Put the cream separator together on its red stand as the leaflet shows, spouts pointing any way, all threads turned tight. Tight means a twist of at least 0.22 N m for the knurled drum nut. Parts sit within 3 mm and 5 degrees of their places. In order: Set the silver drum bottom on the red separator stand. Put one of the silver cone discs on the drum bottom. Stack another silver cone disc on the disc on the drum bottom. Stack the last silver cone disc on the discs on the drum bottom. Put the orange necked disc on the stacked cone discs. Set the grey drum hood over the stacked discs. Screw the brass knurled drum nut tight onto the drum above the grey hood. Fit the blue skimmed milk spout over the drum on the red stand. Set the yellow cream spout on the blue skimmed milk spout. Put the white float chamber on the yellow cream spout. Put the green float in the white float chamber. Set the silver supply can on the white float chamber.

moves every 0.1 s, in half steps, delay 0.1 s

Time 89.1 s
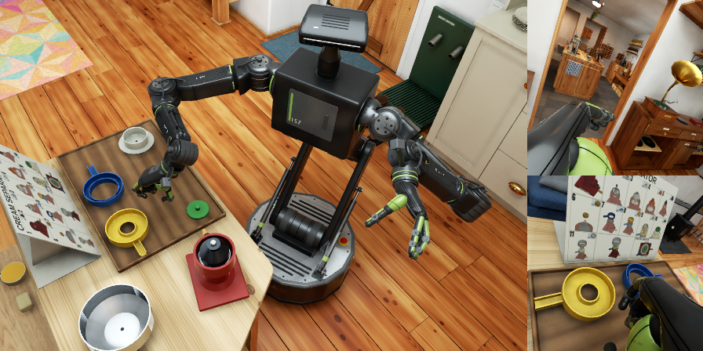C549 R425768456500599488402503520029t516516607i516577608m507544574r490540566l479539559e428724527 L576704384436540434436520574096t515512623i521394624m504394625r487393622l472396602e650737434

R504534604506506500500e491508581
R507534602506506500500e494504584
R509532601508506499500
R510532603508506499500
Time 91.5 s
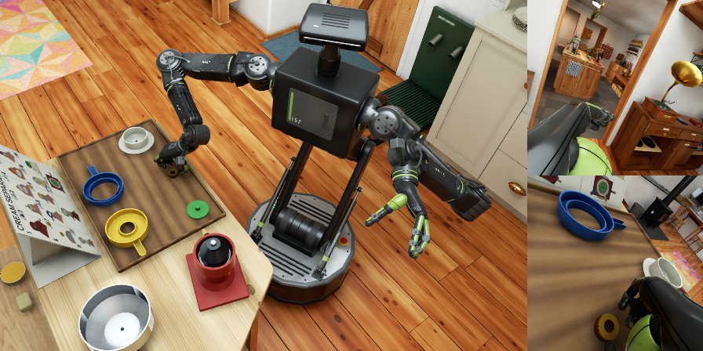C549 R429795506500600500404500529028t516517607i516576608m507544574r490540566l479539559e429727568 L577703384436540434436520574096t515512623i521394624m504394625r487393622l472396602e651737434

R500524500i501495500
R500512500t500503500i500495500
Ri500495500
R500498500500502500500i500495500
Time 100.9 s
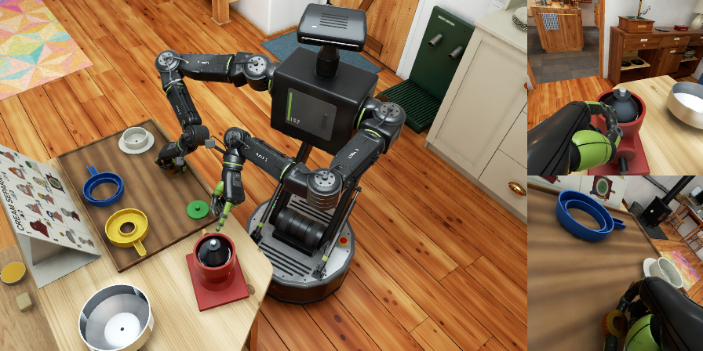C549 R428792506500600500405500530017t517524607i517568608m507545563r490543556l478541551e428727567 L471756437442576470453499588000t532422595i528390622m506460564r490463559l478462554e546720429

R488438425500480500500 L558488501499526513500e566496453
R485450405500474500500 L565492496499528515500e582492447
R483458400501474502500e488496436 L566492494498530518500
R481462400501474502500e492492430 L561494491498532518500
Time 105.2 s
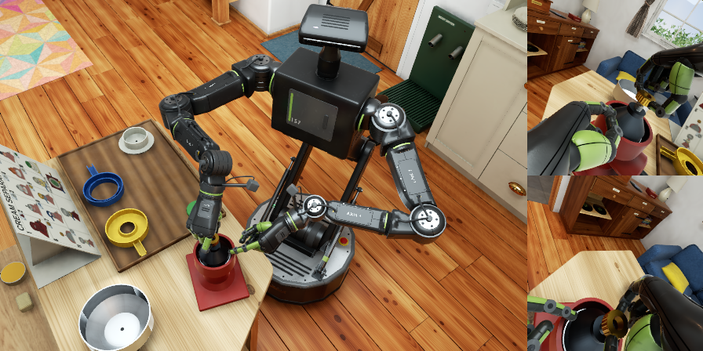C549 R472751407500600501471501404017t517524607i517568608m507545563r490543556l478541551e443716497 L491760419413542526529501596000t532422595i528390622m506460564r490463559l478462554e614736414

R500510504 L486506508
R499510503 L493504505
R501510502 L499500503
Li501499499
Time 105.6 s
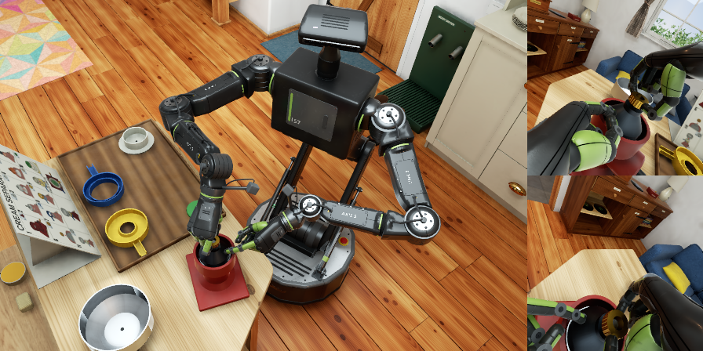C549 R472754407500600500471501404017t517525607i517568608m507545563r490543556l478541551e443718497 L489761420413542526529501596000t532422595i528390622m506460564r490463559l478462554e611737414

hold
Li500500499
Li500501500
L499498503
L497500503
L493504505
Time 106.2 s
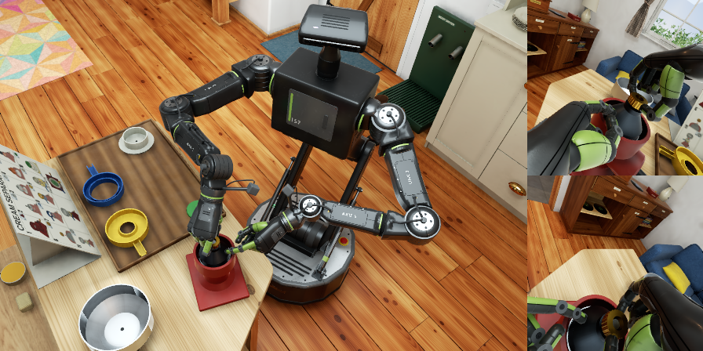C549 R472754407500600500471500404017t517525607i517568608m507545563r490543556l478541551e443718497 L489762420413542526529501596000t532422595i529390621m506460564r490463559l478462554e611737414

L491506505
L491508505
R499500503500500500500
hold
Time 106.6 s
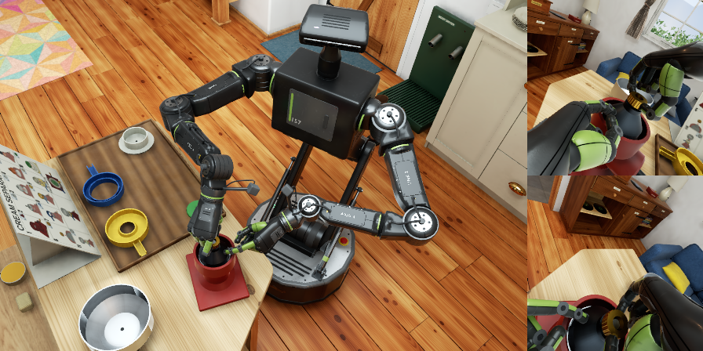C549 R472754407500600500471500404017t517525607i517568608m507545563r490543556l478541551e443718497 L488762420413542525528502596000t532422595i530389620m506460564r490463559l478462554e610739414

Li498502502
Li498503502
Li497503502
Li497502501
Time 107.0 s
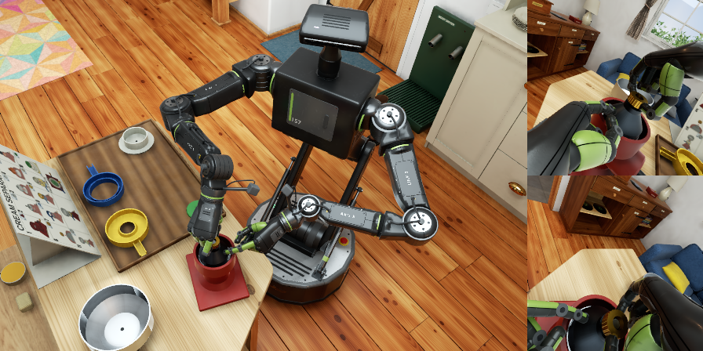C549 R472754407500600500471500404017t517525607i517568608m507545563r490543556l478541551e443718497 L488762420412542524527502596000t532422595i530388621m506460564r490463559l478462554e610739415

R499500503500506500500 L493506505
R500500504500538500500e513490484 L491506505
R500500504500572500500 L491508505
R500500504500588500500
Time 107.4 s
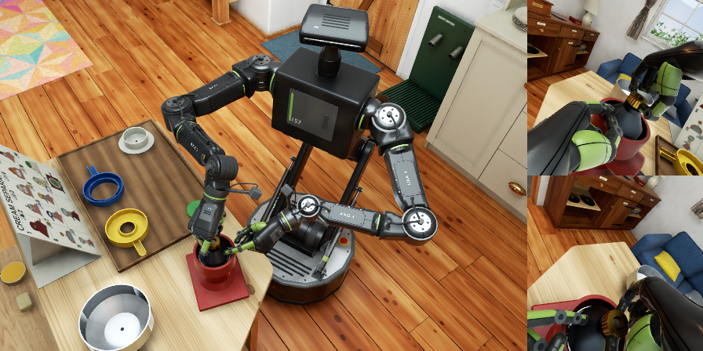C549 R472754407500600500453500412017t517525606i517568608m507545563r490543556l478541551e444717496 L488762420412542524527502596000t532422595i529387621m506460564r490463559l478462554e610739415

R500500504500592500500e556490446
R499498503501592502500 L492508507i497504501
R500500504503592501500e573470444 L490508508
R500500504503592501500e579454448 Li497506502
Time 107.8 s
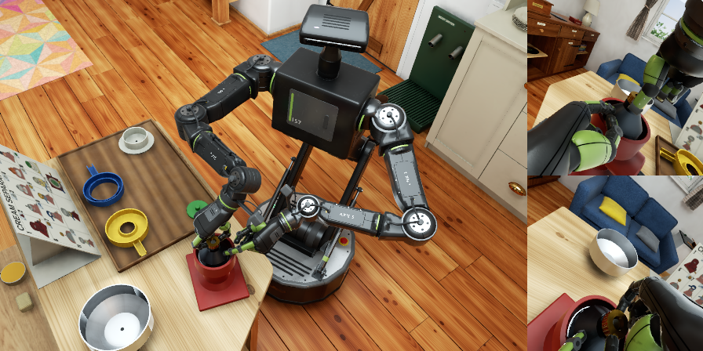C549 R473754407500600500408501460017t516525606i517568608m507545563r490543556l478541551e455715485 L487763420412542524527502596000t532422595i530386620m506460564r490463559l478462554e609740415

R499498503501592502500e586460452 L492508507i497509503
R499498503498588501500 L492510507
R499500503500582500500t500506498i501491497e593496462 L491510510
R497498503500554500500t500503499i500496498
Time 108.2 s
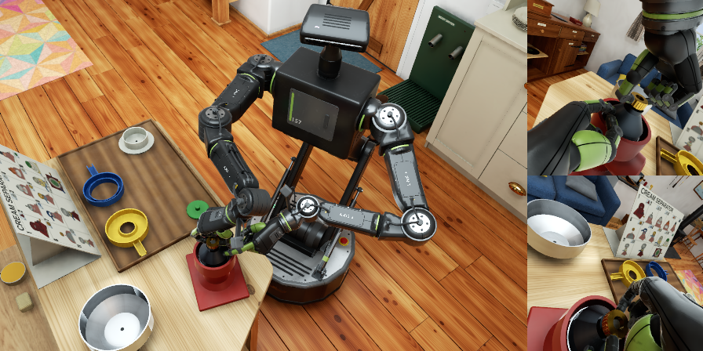C549 R473754407501600501406500533017t516525606i517568608m507545563r490543556l478541551e477708473 L487763419412541523527503596000t532422595i530387620m506460564r490463559l478462554e609740415

R497498503t500499500i500501500 Li496509503
R497498503500498500500t500497500i500503500
R495498504500492500500t500495500i500504500 L490510513
R497498503500468500500t500494500i500506500m500499504r500498502l500499502 Li495509504
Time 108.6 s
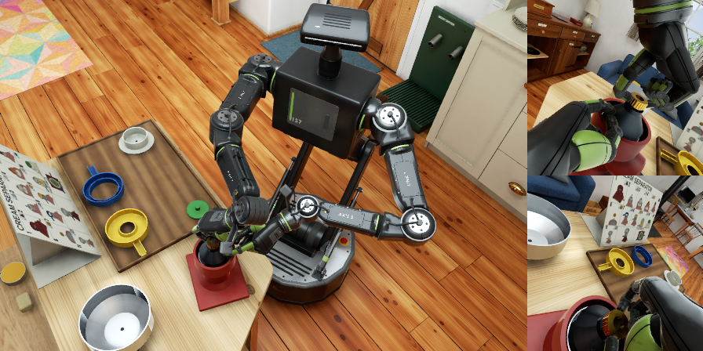C549 R473754407500600501408500539020t516523607i517570608m507545563r490543556l478541551e480708472 L487763419412541523526503596000t532422595i530387619m506460564r490463559l478462554e609740415

R497500503500438500500i499504500m500500506r500498506l500498505e434482530
R495498504499418498500t500499500m500500506r500500505l500499504 Li495510504
R494498502499404498500m499500506r500500503 Li495512504
R496498500499396498500m499499505r500500502l500500502 Li495513505
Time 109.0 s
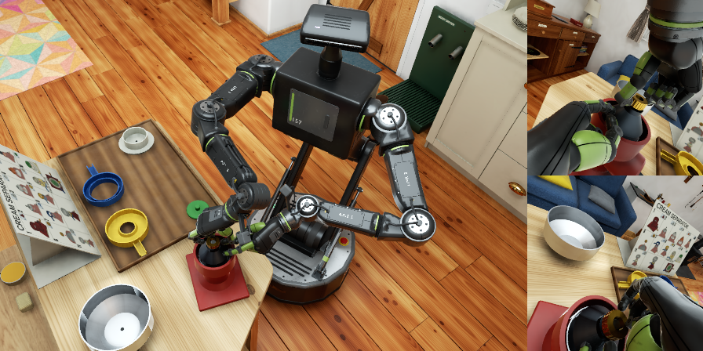C549 R473754408500600501400500491026t516518607i516575608m507544569r490541561l478540555e467705478 L487763419412541522526503597000t532422595i529387620m506460564r490463559l478462554e608740415

R498498501499392498500m500499504r500500502e418496564
R500498500499390498500r500500502 Li496514505
R498498501499390498500r500500502l501500502e435508564 Li496514505
R498500501499392498500r500500502 Li496515505
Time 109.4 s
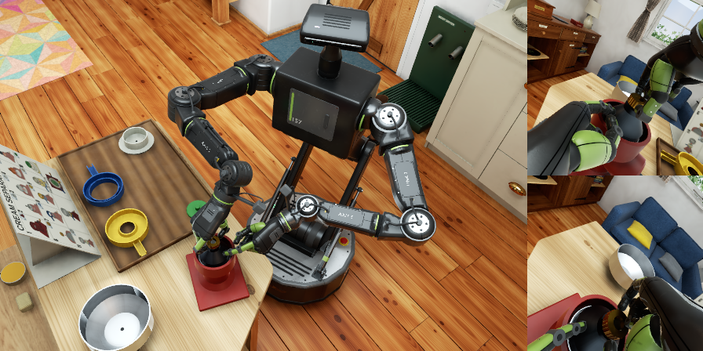C549 R473755407500600501447501415025t516519607i516575608m506543574r490541564l478540557e446705494 L487762419412541522526503597000t532422595i529388621m506460564r490463559l478462554e609740415

R498498501497400499500e462512545
R498498501497408499500r500499501l500500501 Li496514504
R497496499499414498500r500499501
R497498499500416496500 L492512514i496514504
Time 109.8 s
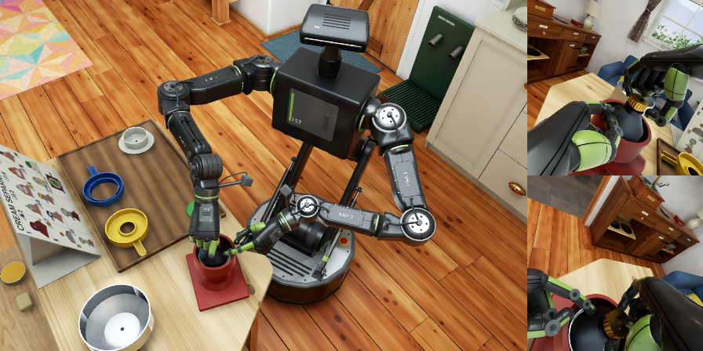C549 R473754407499600500507500400025t516519607i516575608m507543574r490541565l479540559e440707501 L487762419412541522525503597000t532422595i529389621m506460564r490463559l478462554e609740415

R498498501499418496500 Li496515504
R501498502497416499500
R501498502498412501500
R501498502500416500500 Li495515504
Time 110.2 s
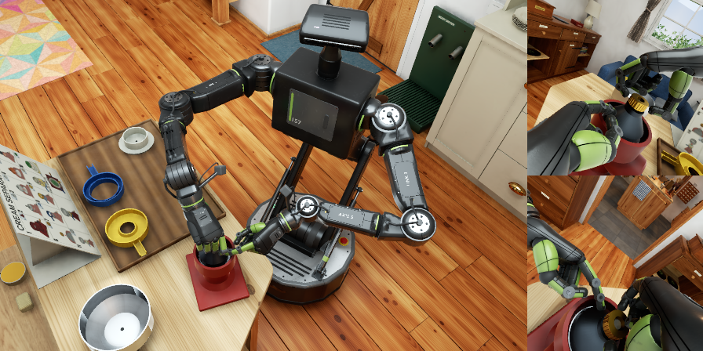C549 R473754407500600500564500423025t516519607i516575608m507543574r490540566l478540559e442715498 L487762419412541522526503597000t532422595i529389621m506460564r490463559l478462554e609740415

R499500503500428500500
R499500503500436500500
R499498503498440501500 L491510516i495515504
R499496503498458501500
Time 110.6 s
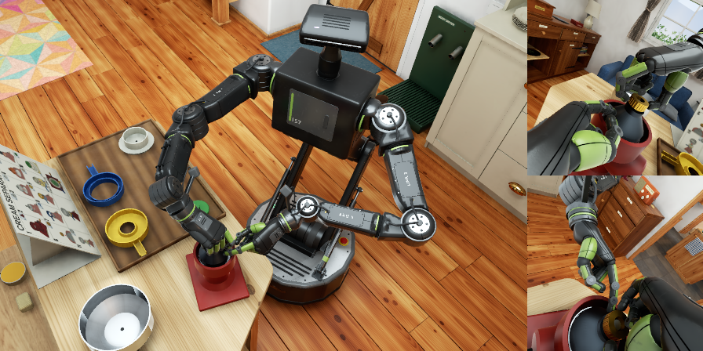C549 R473754406501600500596499472025t516519607i516575608m507543574r490540566l478540559e458715483 L487762419412541522526503597000t532422595i529390621m506460564r490463559l478462554e609740415

R499498503500482500500
hold
Li495516505
hold
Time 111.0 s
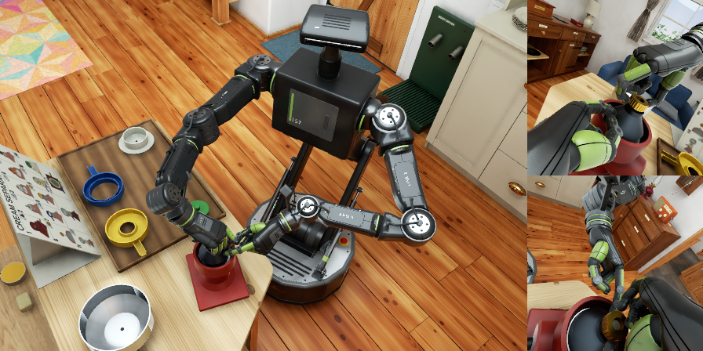C549 R473754406501600500598499480025t516519607i516575608m507543574r490540566l478540559e462714480 L487762419412541522526503597000t532422595i529390621m506460564r490463559l478462554e609740415

hold
hold
R498500505
hold
hold
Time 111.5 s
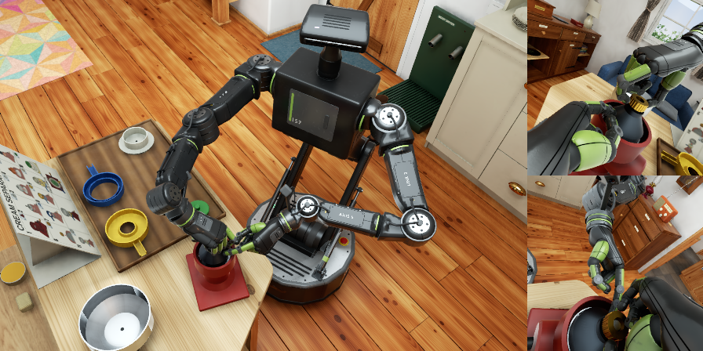C549 R473755407501600500598499479025t516519607i516575608m507543574r490540566l478540559e462714480 L487762419412541522526503597000t532422595i529390621m506460564r490463559l478462554e609740415

R497498503
hold
R499498503t501505500i501495500 Li496516504
R498498501500504500500
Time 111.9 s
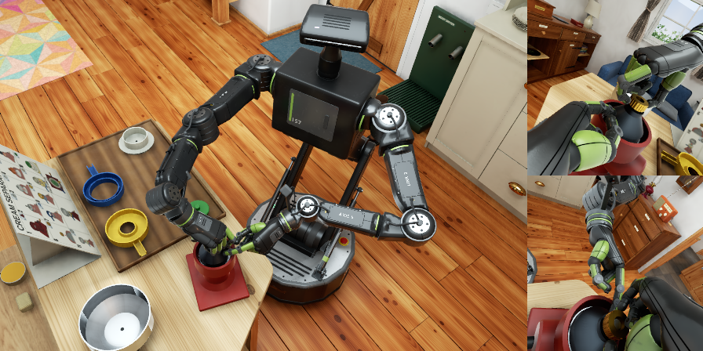C549 R473755407501600500598499479025t516519607i516575608m507543574r490540566l478540559e462714480 L487762419412541522526503597000t532422595i529390621m506460564r490463559l478462554e609740415

R498498501500506500500i501495500
R498498501500508500500i500495500
R499500503500514500500t499496500i500495500
R497500503500536500500t500498499i500499499
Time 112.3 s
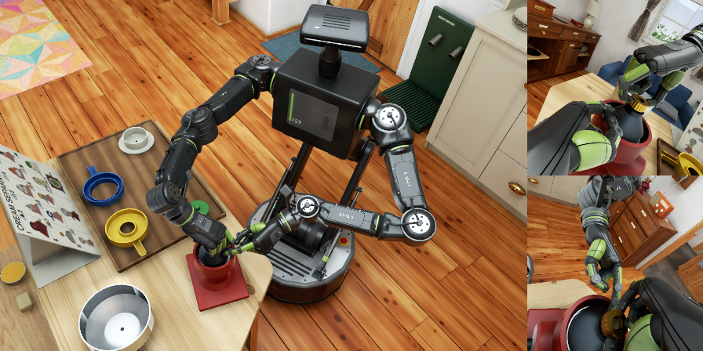C549 R473754406500600500597500474018t517523607i517568608m507543574r490540566l478540559e461714481 L487762419412541522526503597000t532422595i529390621m506460564r490463559l478462554e609740415

R495500504498558501500t500503499i500498499m500500499r500500499
R496498506498568501500t501507498i501495497m500500497r500500497l501500498 Li495516504
R498498505499576498500t500508498i501493497e443500558
R497498503499584498500m500500497r500500497l501500497
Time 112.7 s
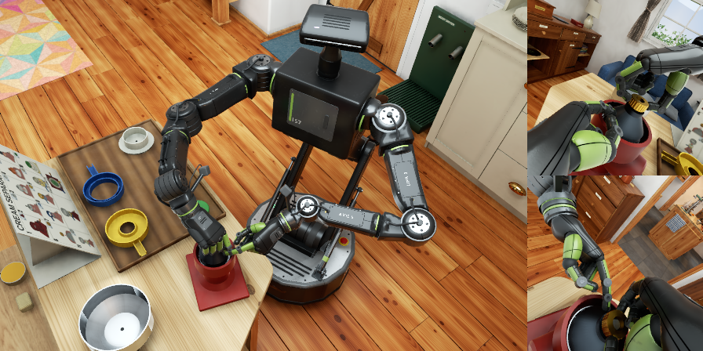C549 R473755406499600500577501437017t516524606i517568607m507543572r490540564l479540558e448718491 L487762419412541522526503597000t532422595i529390621m506460564r490463559l478462554e609740415

R497498503500588500500t501507498i501491497m500500497r500500497
R499498503500586500500m500500497l500500498
R499500503499586498500m500500497r500500497l500500498
R499500503497588499500
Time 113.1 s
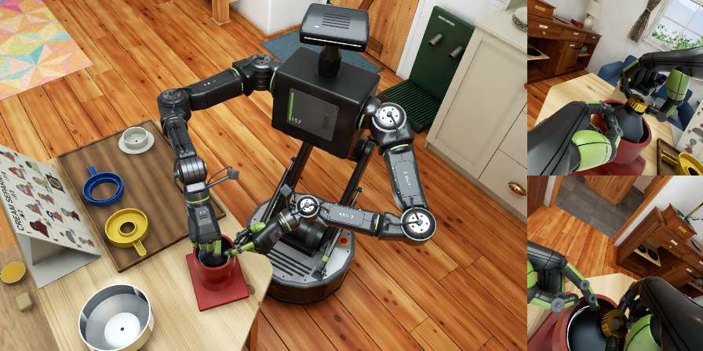C549 R472755406500600501524501403016t516524606i517568607m507543568r490540561l479540555e440714500 L487762419412541522526503597000t532422595i528390621m506460564r490463559l478462554e609740415

R499500503500590500500m500500497r500501497l500501498
R499500503500596500500 Li496517504
R499500503501604502500m500500497l500501498
R498500501501610502500m500501498r499501498l500501498
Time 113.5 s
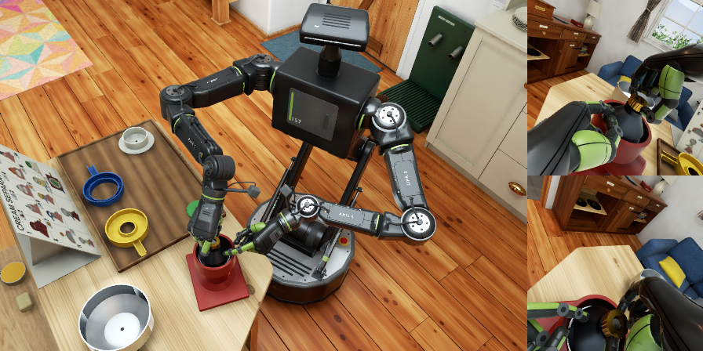C549 R472754407501600500457500410016t516524606i517568608m507543565r490541558l479541553e443709497 L487762419412541522525503597000t532422595i528390621m506460564r490463559l478462554e609740415

R498500501501612502500e573488433
R498500501501612502500
R498498501501612502500m500501499r500502499
R498498501503606501500 Li496517504
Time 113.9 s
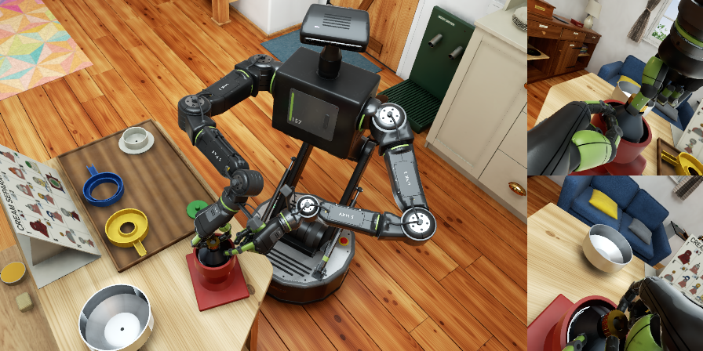C549 R473754407500600500404500471017t515524607i517568608m507544563r490541556l478542551e457706484 L487762419412541522526503597000t532422595i529390621m506460564r490463559l478462554e609740415

R499500503502592499500
R499500503502582499500e596504459
R497500503502560499500t502503499i501495499
R497498503t501500500i500499500 L491512516
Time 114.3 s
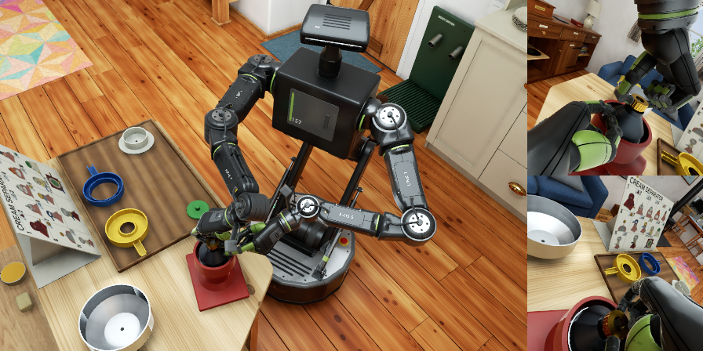C549 R473754407500600500406500535017t515524607i517568608m507545563r490543556l478542551e476709473 L487762419412541522526503597000t532422595i529390621m506460564r490463559l478462554e609740415

R497500503500502500500t500498500i500502500 Li496517505
R497500503500494500500t500495500i500504499
R497500503502476499500t499494500i499506499m500499503r500499502l500499501e478492509
R497498503502444499500t500495500m500499506r500496504l500499504 Li495516504
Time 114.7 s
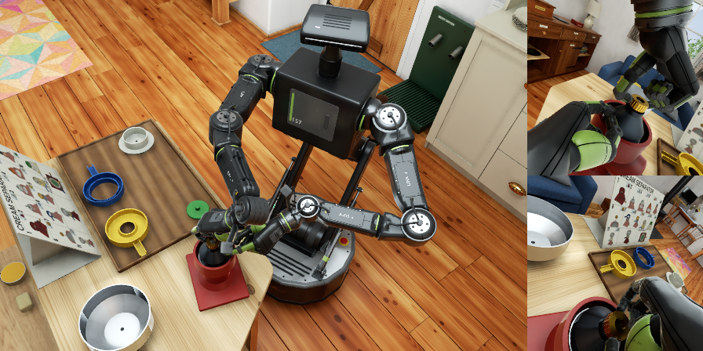C549 R473755407500600500407500536022t515521607i517571608m507545563r490543556l478542551e479709472 L487762419412541522525503597000t532422595i529391622m506460564r490463559l478462554e609740415

R496498506502422499500t501499500r500499505l500499503 L489512517
R496498506501408497500m500500506r500499503l501499505e416482548 Li495515504
R497498503499396498500m500500506r500501505 L491512516
R498500501499390498500t501501500i500499500l500500503
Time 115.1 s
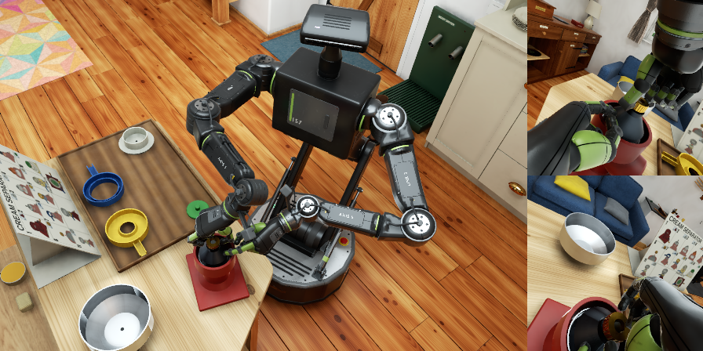C549 R472755407500600501403500476026t516518607i516575608m507544570r490541561l478540556e464705480 L487762419411541522525503597000t532422595i529391622m506460564r490463559l478462554e609740415

R498498501499390498500l500500502e424502564 Li495515504
R498498501499390498500m500500501r500500502
R501498502499392498500
R501500502499398498500l501500501e460518546 Li496515504
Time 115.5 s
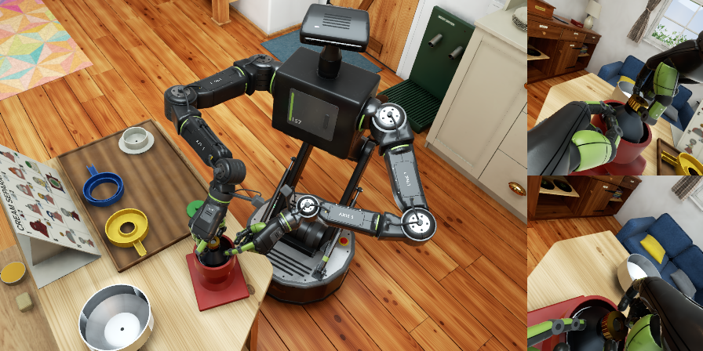C549 R472755407499600501452500412025t516519607i516574608m507544574r490541565l478540558e446706494 L487762419412541522526503597000t532422595i528391622m506460564r490463559l478462554e609740415

R500498500499406498500r500499501
R497496499499412498500l500499501e487516516
R497498499499414498500 Li496514504
R498498501499414496500
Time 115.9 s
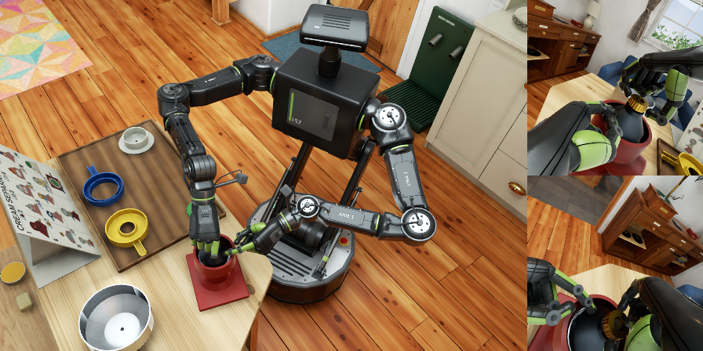C549 R472755406499600500520501402025t516519607i516574608m507544574r490540566l479539560e440709501 L487762419412541522526503597000t532422595i529391622m506460564r490463559l478462554e609740415

R500498500499414498500
R500498500499412498500
R501498502499416498500e552526441
R499500503500428500500
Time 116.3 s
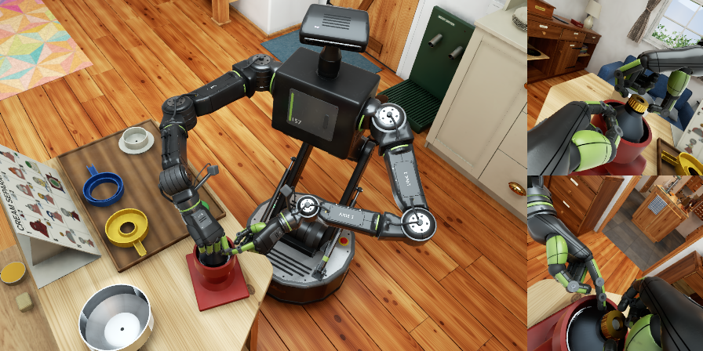C549 R473754406500600500575500434025t516519607i516574608m507544574r490540566l478539560e445716495 L487762419412541522526503597000t532422595i529390622m506460564r490463559l478462554e609740415

R499500503500440500500 L491510514
R499496503498444501500 Li495514503
R500498504498454501500
R499500503500476500500
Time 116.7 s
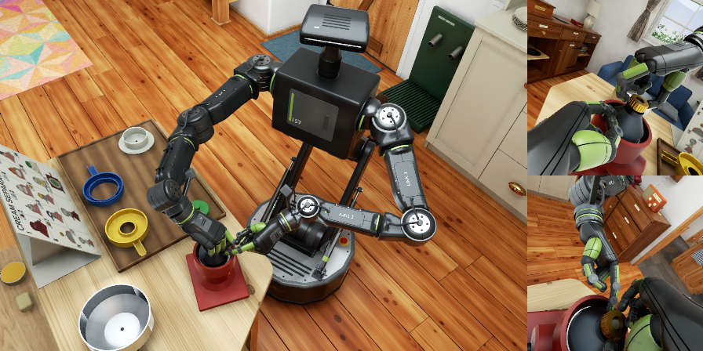C549 R473754406501600500596499473025t516519607i516574608m507544574r490540566l478539560e457716483 L487762419412541522526503597000t532422595i529391621m506460564r490463559l478462554e609740415

R497498503
Li496514504
hold
Rt501504500i501495500
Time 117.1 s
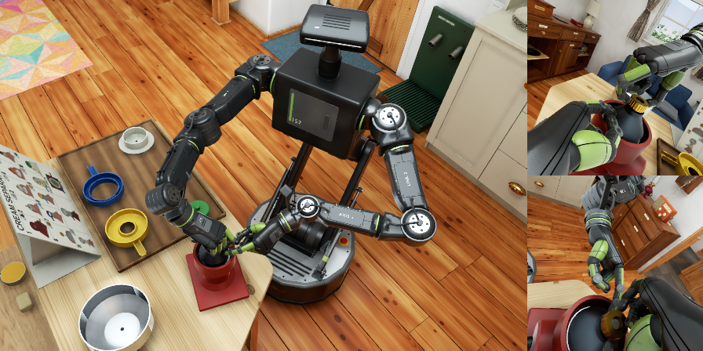C549 R473754406501600500598499479025t516519607i516574608m507544574r490540566l478539560e463714479 L487762419412541522526503597000t532422595i528391621m506460564r490463559l478462554e609740415

R500500504498504501500 Li496514504
R500500504500506500500t500504500i500495500
R496500506500506500500t500503500i500495500
R499498503500516500500t500498500i500499500
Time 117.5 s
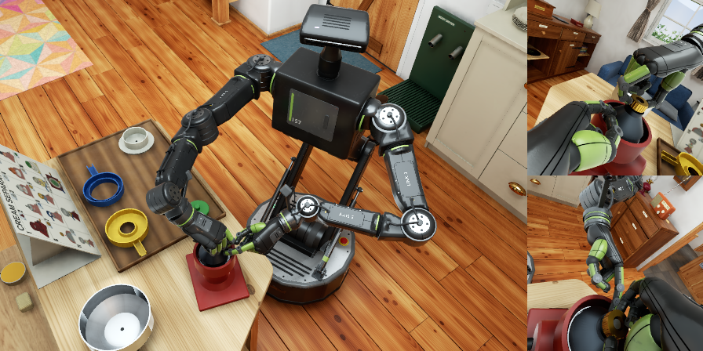C549 R473755406501600500597499476019t517523607i517569608m507544574r490540566l478539560e461715481 L487762419412541522526503597000t532422595i528390621m506460564r490463559l478462554e609740415

R497498503500542500500t500501499i500498499r500500499l501500499
R495498504500562500500t501504498i501496498m500500497r500500497l501501497e430514557
R496500506499570498500t501508497i501493497
R497498503499578498500t501506498m500500497r500500497l501500497
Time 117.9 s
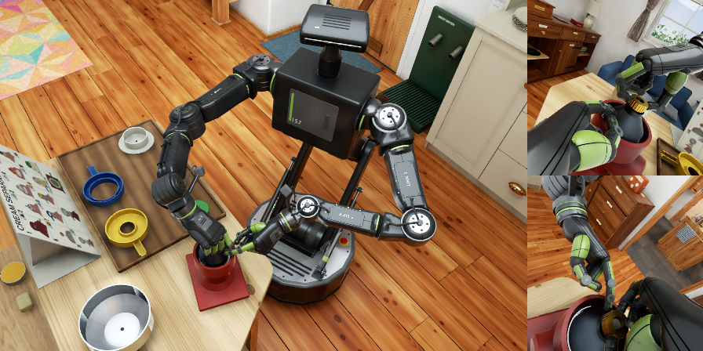C549 R473755406500600500584501446017t517524606i517568607m507544572r490540564l479539558e451718488 L487762419412541522526503597000t532422595i528390621m506460564r490463559l478462554e609740415

R497500503500584500500t501507498i501491497m500500497r500500497l501500498 Li497513504
R497498503498588501500m500500497l500500498e466474541
R497500503498586501500m500500497r500500497l500500498
R497500503499586498500m500500497r500500497l500500498
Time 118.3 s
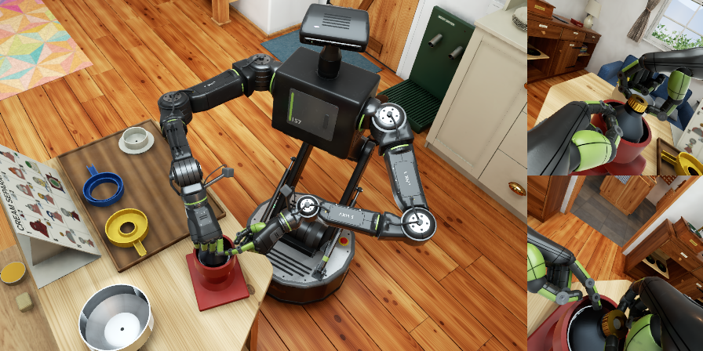C549 R472755406499600500536500407017t517524606i517568607m507544569r490540561l479540555e441716499 L487762419412541522526503597000t532422595i529390621m506460564r490463559l478462554e609740415

R497500503499590498500e507482491
R497500503500592500500m500500497r500501498l500501498
R497500503500598500500 Li496514505
R496500501500604500500
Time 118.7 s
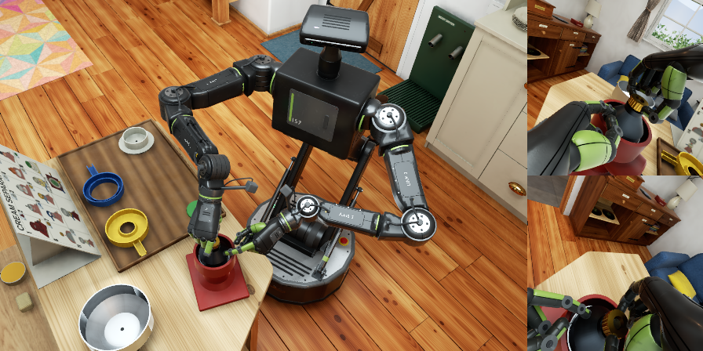C549 R472754407500600500471500404016t517524606i517568608m507544565r490540558l479540553e442711499 L487762419412541522526503597000t532422595i529390621m506460564r490463559l478462554e609740415

R496500501500610500500m500501498r499501499l500501499e563482435
R496500501500612500500
R496500501500612500500 Li496515504
R497500503501612502500r500501499l500501499e594502433
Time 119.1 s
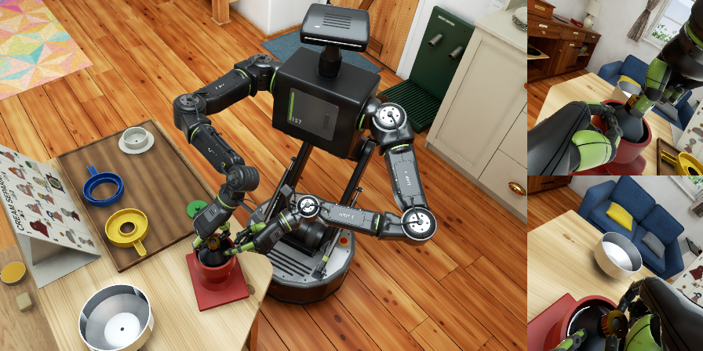C549 R473754407500600500410500455017t516524607i517568608m507545563r490541557l478541552e453708487 L487762419412541522526503597000t532422595i529390622m506460564r490463559l478462554e609740415

R497500503503604501500e599498440 L491512514
R497500503502592499500 Li496514503
R497500503500580500500t502506498i501493497r500501499e595504457
R497500503500552500500t501503499i501497499 Li496512503
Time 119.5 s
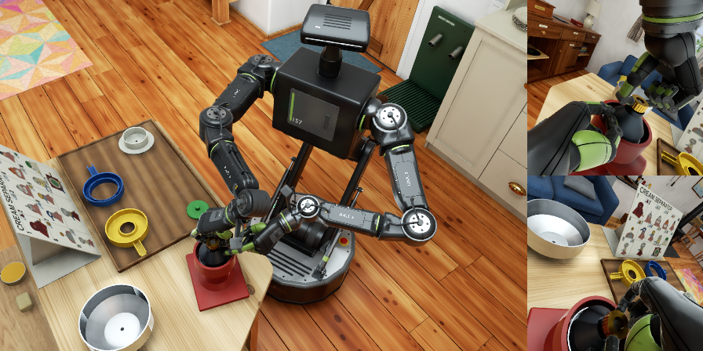C549 R473755407500600500404500527017t516524607i517568608m507545563r490542556l478542551e472708475 L487762419412541522526503597000t532422595i529391622m506460564r490463559l478462554e609740415

R497500503502518499500t500499500i500501500r500499500
R495500504501498497500t500497500i500503500r500499501
R495500504501490497500t500495500i499504500
R497500503499466498500t499494500i499506500m500499504r500499502l500500502
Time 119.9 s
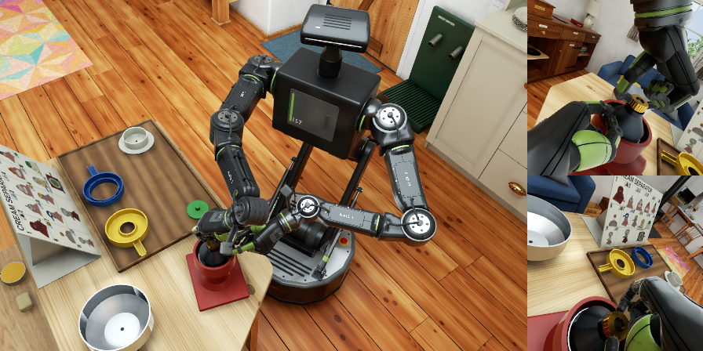C549 R473754407500600500408500539020t515522607i517570608m507545563r490541556l478542551e480708472 L487762419412541522526503597000t532422595i529391621m506460564r490463559l478462554e609740415

R497500503499436498500t500495500i499504500m500499506r500499506l501498505e432482529
R495498504500416500500t501499500m500500506r500500505l501498506
R497498503502404499500t501501500m500500506r500500503l500499503 Li496512503
R499500503501394497500t501502500m500500505r500500502l500500502
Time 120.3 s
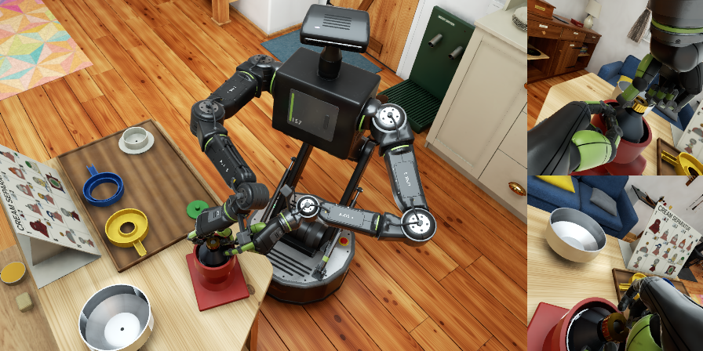C549 R472755407499600501401499489027t516517607i516575608m507544569r490541562l479540556e466705478 L487762419412541522526503597000t532422595i529390621m506460564r490463559l478462554e609740415

R499498503499390498500m500499504r500500502l500500502e418494564
R499498503499390498500r500500502
R500498500499390498500r500500502
R500498500499394498500m500500501r500500502l500500501e447520557
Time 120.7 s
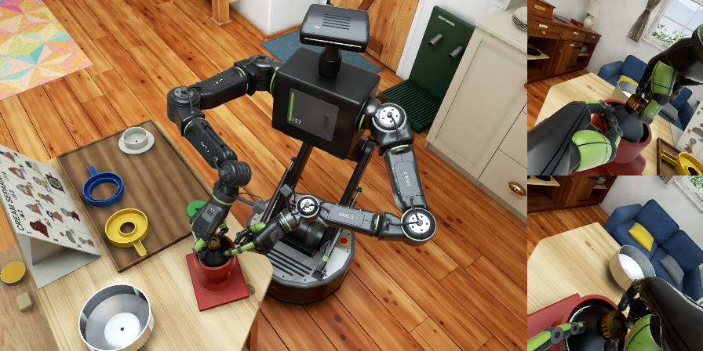C549 R472755407499600501440500420025t516519607i516575608m507543574r490541564l478540558e449705491 L487762419412541522526503597000t532422595i529390621m506460564r490463559l478462554e609740415

R500498500499402498500e465512542 Li496513504
R500498500499408496500l500499501
R498498501499412496500
R497498499499414496500
